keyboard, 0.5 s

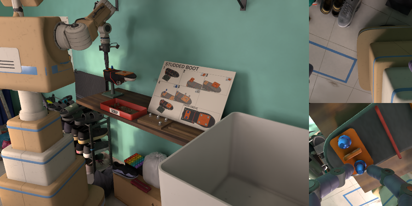R -305 323 1530, 0 100 0, 29 0 -96, 17, tips 0 -17 146, 0 16 146. L -742 543 1419, 0 100 0, 97 0 -25, 126, tips 0 75 146, 0 -74 147. Base. Camera 1269, 0 35 94, 100 0 0

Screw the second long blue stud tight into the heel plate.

R> e3 x17 thumb 0 8 -3 index 0 -10 -3
